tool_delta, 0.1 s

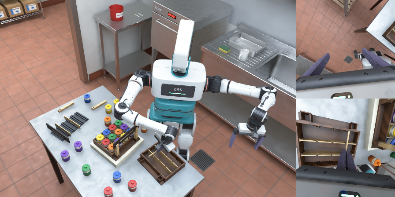R 111 1325 925, -21 95 23, -62 -31 72, 3. L 573 1157 846, 0 100 0, -100 0 9, 128. Base. Camera 1406, 3 69 72, 100 -4 0

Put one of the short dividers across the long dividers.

R500499502500500500497 L500500500
